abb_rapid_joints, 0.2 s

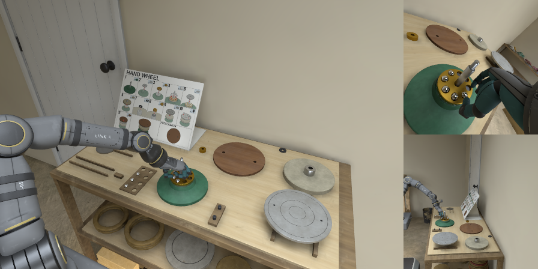R joints -61 39 -75 114 16 29 57, 506 -83 81, 16 7 -99, 39 -92 0, 16, tips 14 19 91, 14 59 92, 6 37 62. Torso joints 450. Base. Camera -71 -422 701, 77 33 -55, 41 -91 2
MoveAbsJ [-61.0,39.3,-74.5,114.0,16.2,28.7,57.4], vmax, fine, tool0;
g_MoveTo 15.9;
Set_thumb [13.5,19.4,90.6];
Set_index [14.1,59.0,91.9];
Set_middle [5.7,36.9,62.0];
Set_torso [450.2];
Set_base [0.0,0.0,0.0];

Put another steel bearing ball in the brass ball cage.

MoveAbsJ [-73.0,39.5,-80.9,115.1,13.7,34.9,60.9], vmax, fine, tool0;
g_MoveTo 15.8;
Set_thumb [13.5,19.5,90.5];
Set_index [14.1,59.1,91.9];
Set_middle [5.7,36.9,62.2];
Set_base [-0.2,-0.2,0.0];
